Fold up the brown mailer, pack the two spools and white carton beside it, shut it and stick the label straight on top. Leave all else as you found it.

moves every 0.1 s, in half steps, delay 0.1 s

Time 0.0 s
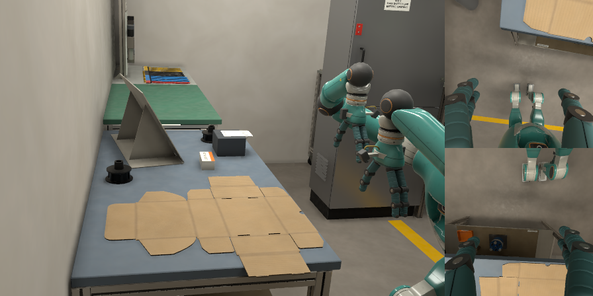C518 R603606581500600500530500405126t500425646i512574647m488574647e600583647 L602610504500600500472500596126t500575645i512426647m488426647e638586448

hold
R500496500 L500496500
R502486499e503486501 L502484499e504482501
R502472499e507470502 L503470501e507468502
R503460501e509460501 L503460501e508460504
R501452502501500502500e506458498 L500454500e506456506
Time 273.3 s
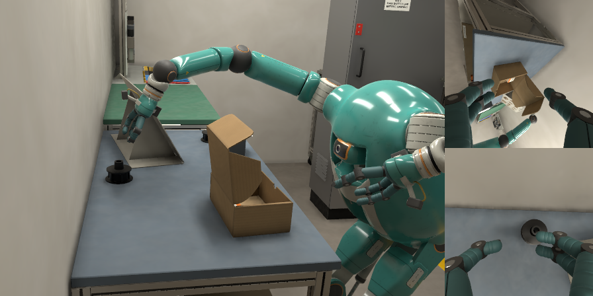C518 R431608579455588487472500596049t500467630i512532631m488532631e515547635 L573593472428556540432450447082t500551646i512452647m488451647e689563460

R455562537
R467568527
R480572517
R492560507
R496542501501502502500t500504500i500496500m500496500
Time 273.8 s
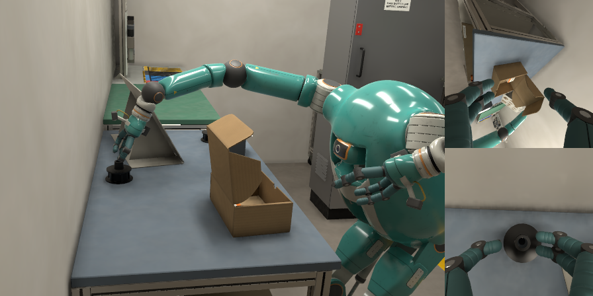C518 R423627587456589486472501596049t500467630i512532631m488532631e512559634 L573593472428556540432450447082t500551646i512452647m488451647e689563460

R500526500t500511499i500488500m500488500
R500518500t500511499
Rt500511499i500488499m500488499
Rt500509500i500494500m500494500
Rt500507500i500495500m500495500
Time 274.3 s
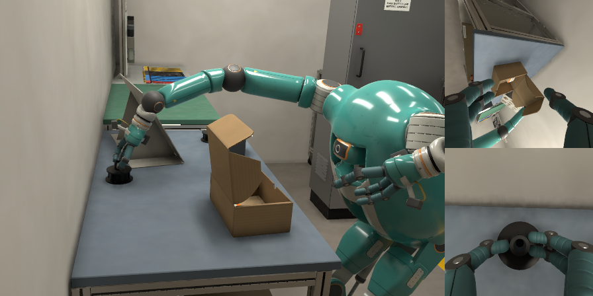C518 R423632587455588487473500596025t500479629i512520631m488520631e511563634 L573593472428556540432450447082t500551646i512452647m488451647e689563460

Rt500495499i500499499m500499499
Rt500498497i500495497m500495497
Rt500503495i500492495m500492495
R500500500t500507496i500493497m500494497
R500496500t500509496i500493498m500492498
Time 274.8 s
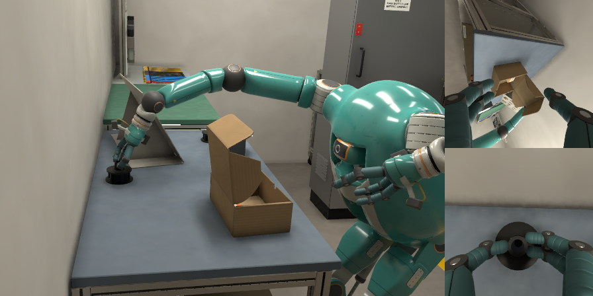C518 R422632587455588487473500596022t500478628i512517629m488517629e511563634 L572593472428556540432450447082t500551646i512452647m488451647e689563460

R500480500t500509497
R502460499
R513436500t500509497i500493498m500491497
R521418502m500491496
R524408503e517442520
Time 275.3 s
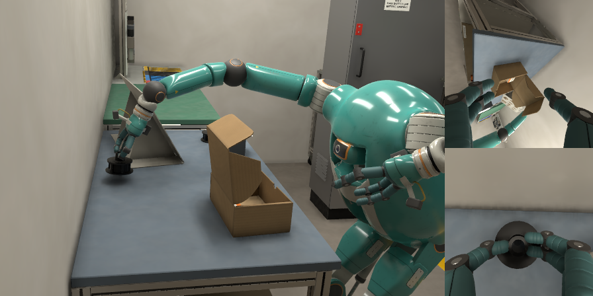C518 R424621587454588487473500596021t500479629i512516630m488517631e512558635 L572593472428556540432450447082t500551646i512452647m488451647e689563460

R524416503499500498500
R515448501
hold
hold
R499500498
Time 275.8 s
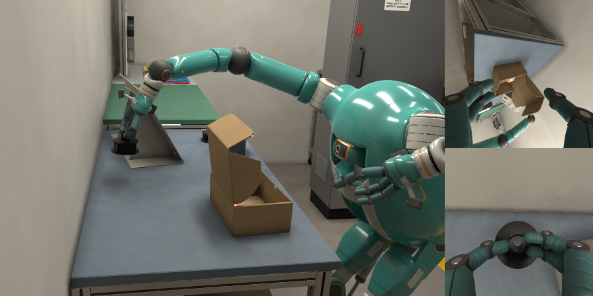C518 R428607587455588487473500596021t500479629i512516631m488517631e515548639 L573593472428556540432450447082t500551646i512452647m488451647e689563460

hold
hold
R543498509501496497500
R588498520501492496500
R607496527501490496500
R607498525503490495500
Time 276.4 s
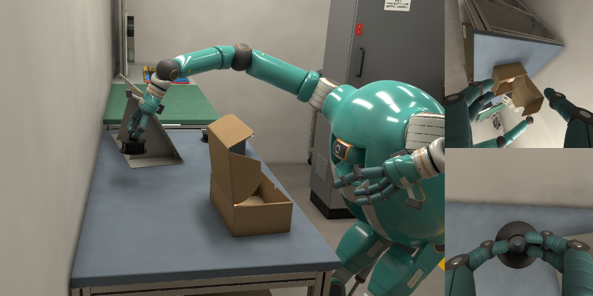C518 R437606589456589486470500595021t500479629i512516631m488517631e518545647 L572593472428556540432450447082t500551646i512452647m488451647e689563460

R605500521502492493500m500490495
R605498521502492493500e540488567
R606496523500490494500e543490564
R608496522502490493500
R607500514503488491500
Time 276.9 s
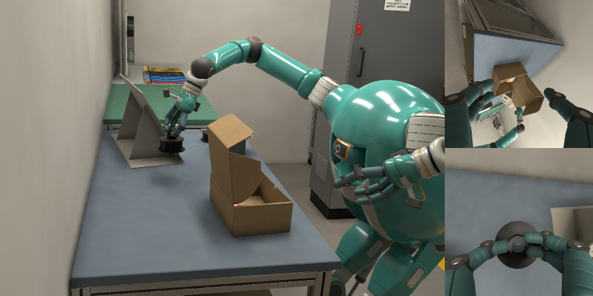C518 R466605595461590484462500592021t500479629i512516631m488517631e529541667 L572593472428556540432450447082t500551646i512452647m488451647e689563460

R606498504503486491500
R606500498505486490500
R604500490505488490500
R597500469502492493500e502484493
R590500448e488472468
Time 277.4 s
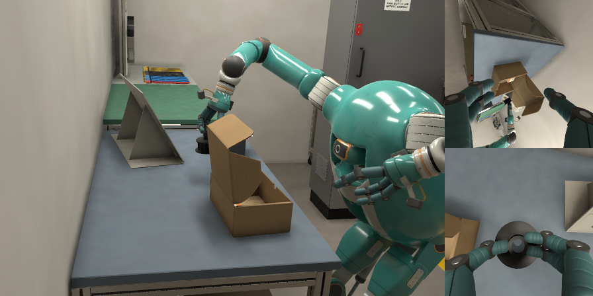C518 R492604596468593483452500588021t500479629i512516631m488517631e537542677 L573593472428556540432450447082t500551646i512452647m488451647e689563460

R581500432e475464443
R569500426
R555498415
R543498404500502500500
R537500400501504502500e473460383
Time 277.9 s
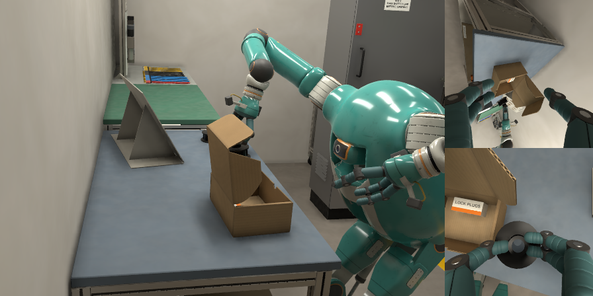C518 R515604577470594483450500587021t500479629i512516631m488517631e530533661 L573593472428556540432450447082t500551646i512452647m488451647e689563460

R537498400497504505500e485462381
R538498402496508508500e494470382
R538498402494510508500e503476377
R535502401495512510500e511482377
R530504398495512510500e520488378
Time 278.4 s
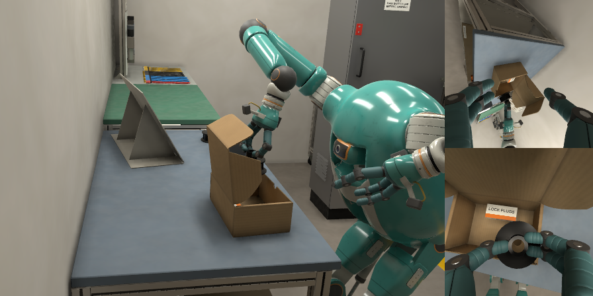C518 R526605550465592483456500590021t500479629i512516631m488517631e526524627 L573593472428556540432450447082t500551646i512452647m488451647e689563460

R526508397495510510500e526498383
R524504404495510510500e529504394
R515502441496506506500e520504437
R505502482
Rm500490494
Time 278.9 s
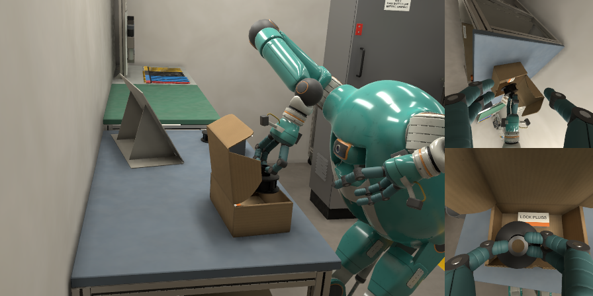C518 R533606525457589484465500593021t500479629i512516631m488517631e532523599 L573593472428556540432450447082t500551646i512452647m488451647e689562460

hold
hold
hold
R500526500
R501552502
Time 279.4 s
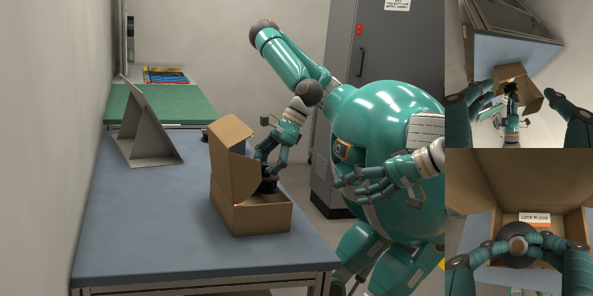C518 R533606525457589483464500593021t500479629i512516631m488517631e532523599 L573593472428556540432450447082t500551646i512452647m488451647e689562460

R501564502
R502562499
R501564502501500502500
R501560502e496528474
R501548502e498522480
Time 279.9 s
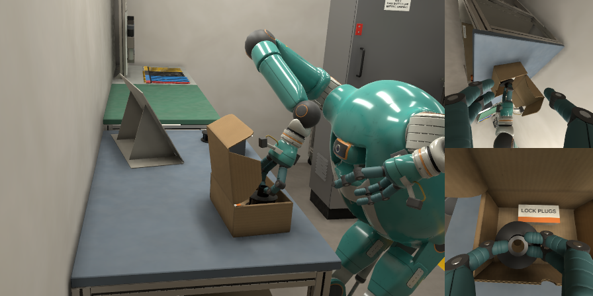C518 R533622525456588483464500593021t500478629i512516631m488517631e529532593 L573593472428556540432450447082t500551646i512452647m488451647e689562460

R500536500t500506497i500495498m500492495e498518486
R500524500t500502499i500498499m500497498
R500514500t500499500i500501500m500501500
R501512502t500498500i500503500m500502501
Rt500497500i500504500m500504501
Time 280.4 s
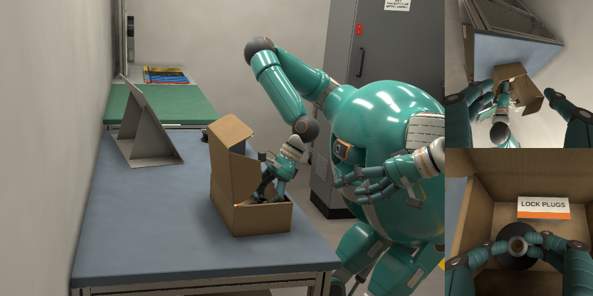C518 R533630525456588483464500593022t500478629i512516630m488517630e528536589 L573593472428556540432450447082t500551646i512452647m488451647e689563460

Rt500496500i500504500m500505501
Rt500494501i500508500m500509501
Rt500494501m500510501
R502502499t500494501m500510501
Rt500496500m500508501
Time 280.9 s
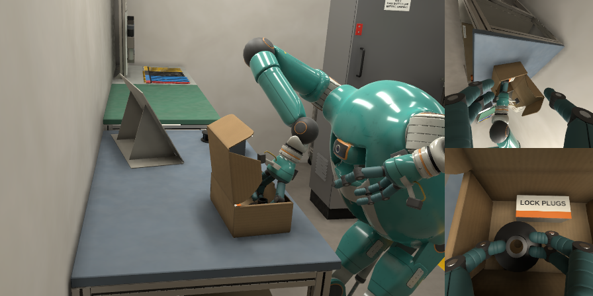C518 R533631526456588483464501593032t500473629i512522631m488521630e528536589 L573593472428556540432450447082t500551646i512452647m488451647e689563460

R502476499t500497500m500506501
R503432501m500505502
R499404515501500497500t500501500i500501500m500499501
R494406535503500495500t500502500m500497500
R488430561502500493500t500500501i500501499m500498499e496458585
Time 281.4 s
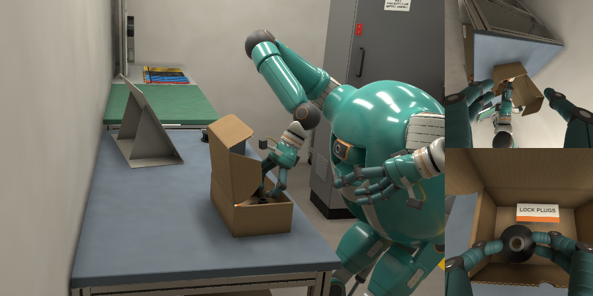C518 R533622526456588483464500593043t500468630i512526631m488531631e529529595 L573593472428556540432450447082t500551646i512452647m488451647e689563460

R481456584503500491500t500501500i500502500e489472602
R473476599505500488500t500499500i500504500m500502500e483490612
R468490605505502490500e483504617
R466498605503502491500t500498499i500503500m500503500e490512619
R466500603503504491500i500502500m500502500e498518620
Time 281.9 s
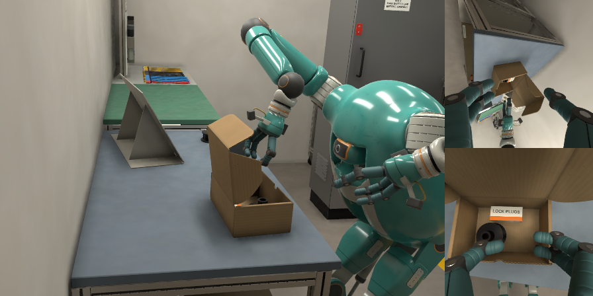C518 R527607550464592486464501593043t500469630i512529630m488529631e526524624 L573593472428556540432450447082t500551646i512452647m488451647e689563460

R466498603503506491500t500498500i500502500m500502500
R466496603504508492500t500499500e508542617
R464496604504510492500t500499501i500501501m500501501
R463498602504510492500i500501501
R468500603504512492500
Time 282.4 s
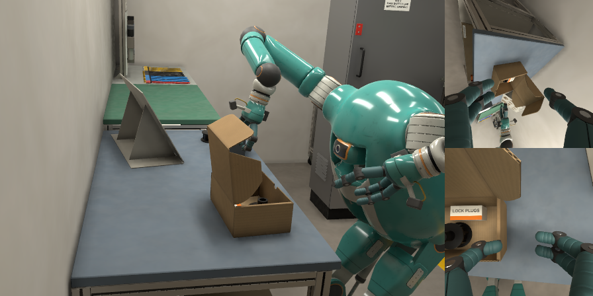C518 R517606578470595489470501595047t500467630i512532631m488532631e528533658 L573593472428556540432450447082t500551646i512452647m488451647e689563460

R472500603503514495500
R475500605501514497500
R475502605501516497500
R475502605501516496500
R473502605501514497500
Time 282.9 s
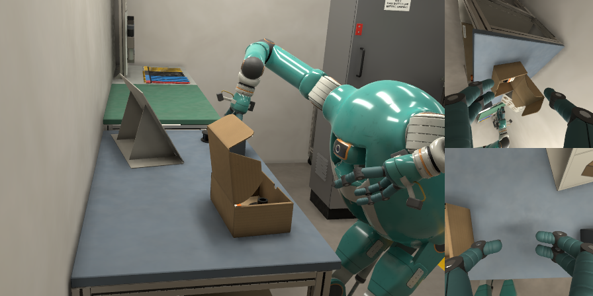C518 R509606608473596495482501598049t500467630i512532631m488532631e543545684 L573593472428556540432450447082t500551646i512452647m488451647e689563460

R475502607501514497500
R480502607502516499500
R482502607500516500500e566548542
R482502607500516500500e561548533
R481504605500516500500e557540526
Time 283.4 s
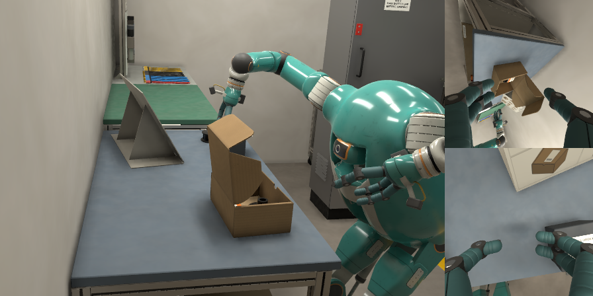C518 R503606638474597499497501600049t500467630i512532631m488532631e562558699 L573593472428556540432450447082t500551646i512452647m488451647e689563460

R482504607502516499500e553532521
R483504606502514499500e545528515
R486506607502514499500
R488506609501512502500
R491506610501510502500e538516507
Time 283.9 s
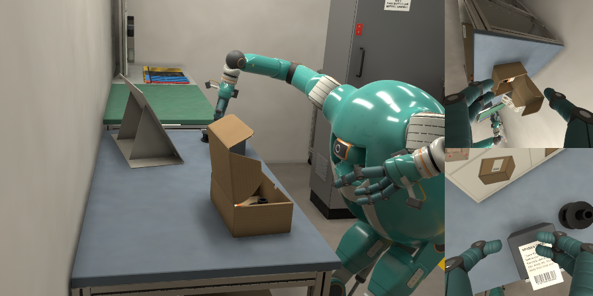C518 R499607667475597502511501599049t500467630i512532631m488532631e576566704 L573593472428556540432450447082t500551646i512452647m488451647e689563460

R491506610502510499500e529516505
R490506608502512499500e518512503
R490506608503510501500e513508502
R491508610503510501500e504502501
R493504584500508500500e500498500
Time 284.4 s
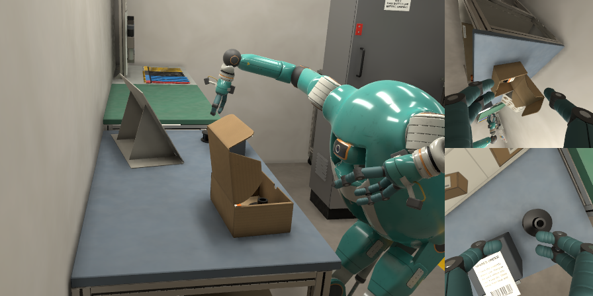C518 R496608698475597505521500598049t500467630i512532631m488532631e583570705 L573593472428556540432450447082t500551646i512452647m488451647e689563460

R498502539
hold
R499500498
hold
R494518502
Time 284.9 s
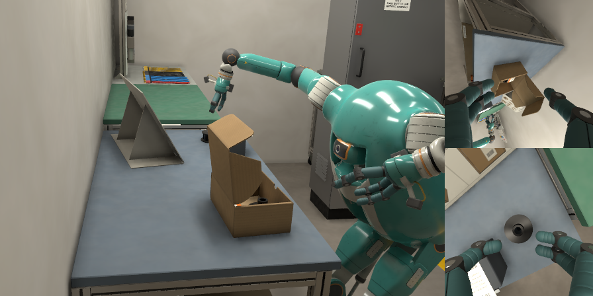C518 R496609709475597506524501597049t500467630i512532631m488532631e583570705 L573593472428556540432450447082t500551646i512452647m488451647e689563460

R486552502
R484576503e496490499
R488582502
R496572501501502502500
R500552500e502488499
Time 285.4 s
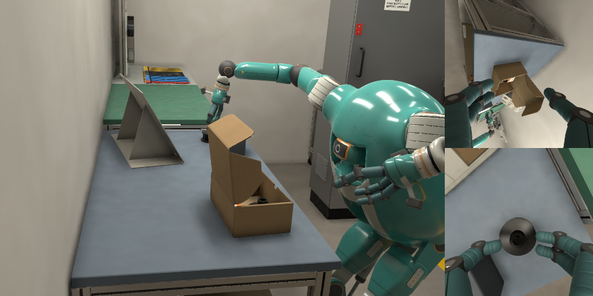C518 R493621710476597506524500597049t500467630i512532631m488532631e582568705 L572593472428556540432450447082t500551646i512452647m488451647e689562460

R500534500t500508499i500492499m500492499e497482499
R500520500t500512499i500488499m500488499e497486499
R502516499m500488500e496492499
Rt500511500i500488500m500489502
Rt500497500i500495500m500492503
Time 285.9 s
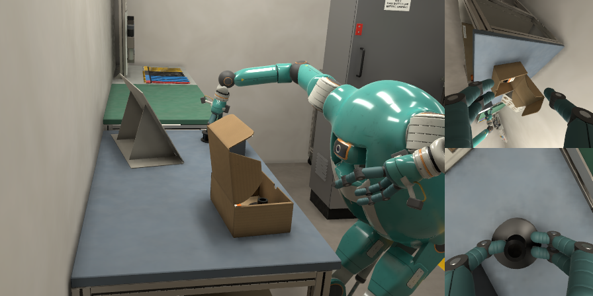C518 R492631709475597506524500597031t500475630i512523631m488523628e581565705 L573593472428556540432450447082t500551646i512452647m488451647e689563460

Ri500495500m500498503
Rt500498499i500499499m500502502
Rt500505498i500497498m500502502
Rt500509497i500495497m500500501
Rt500509497i500494497m500498501
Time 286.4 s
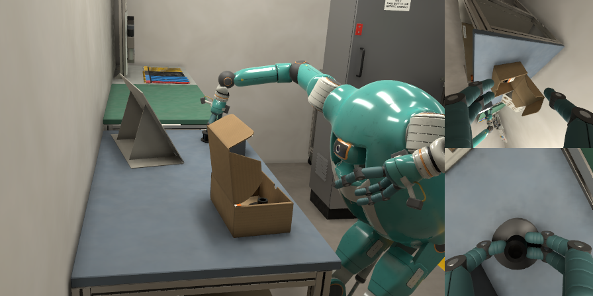C518 R492632709475597506524500597024t500475629i512516630m488516627e581565705 L573593472428556540432450447082t500551646i512452647m488451647e689563460

R501498504t500510496i500493497m500494500
R501480504i500494499m500493500
R501452502m500492499
R500424500t500509497i500493498m500491497
R500410500t500510496
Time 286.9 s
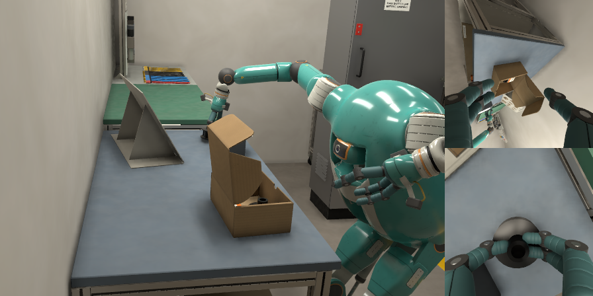C518 R492629710475597506525500597020t500478629i512513629m488517629e582564705 L572593472428556540432450447082t500551646i512452647m488451647e689563460

R500408500
R500428500e491496499
R500466500
hold
hold
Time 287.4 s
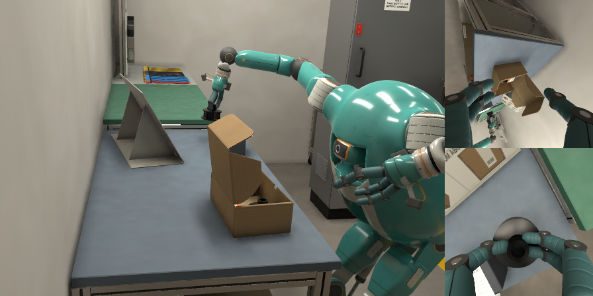C518 R493608710475597506524501597019t500478629i512513630m488517630e582562705 L573593472428556540432450447082t500551646i512452647m488451647e689563460

R504498455500494500500t500509496m500490495
R511494408500490500500
R513492391500488500500e500500500
R513494391499488498500e489504499
R512494393500488500500
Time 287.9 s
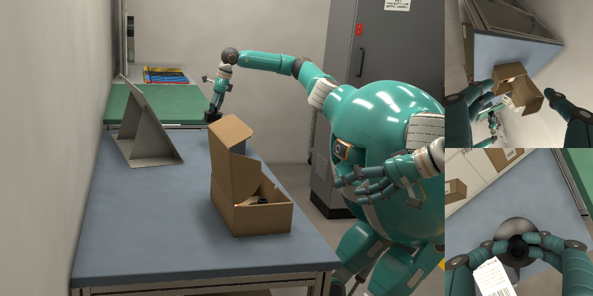C518 R494607697475597505520500598019t500478629i512513630m488517630e582562705 L573593472428556540432450447082t500551646i512452647m488451647e689563460

R512492393500488500500
R514492393499488498500
R514494393499488498500e464490493
R517496394498486501500e459496490
R519496395498484501500
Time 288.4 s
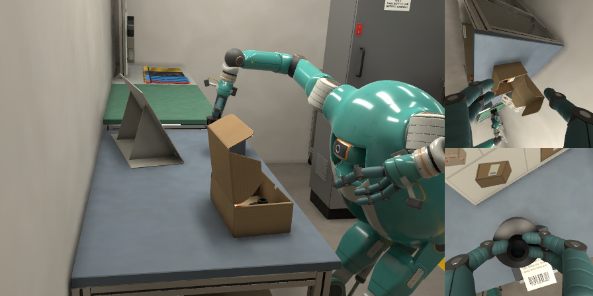C518 R498606664475597503507499600019t500478629i512513630m488517630e575559703 L573593472428556540432450447082t500551646i512452647m488451647e689563460

R521498395500484500500
R521500395499486498500
R521498395497486499500
R521498395498484501500
R523498396501484502500
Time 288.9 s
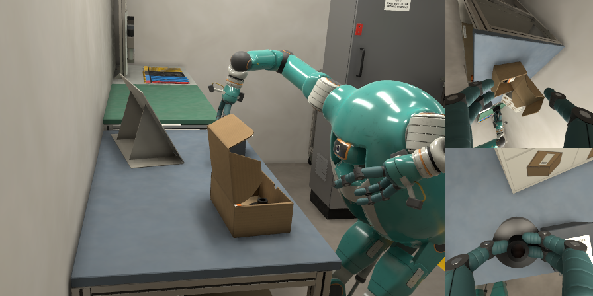C518 R503605635475597498493500600019t500478629i512513630m488517630e561554698 L572593472428556540432450447082t500551646i512452647m488451647e689563460

R523498396501484502500t500509497i500493496m500489494
R523498396499484503500
R526498397499484503500e433468433
R528498397499484503500e436462424
R528496397499484503500
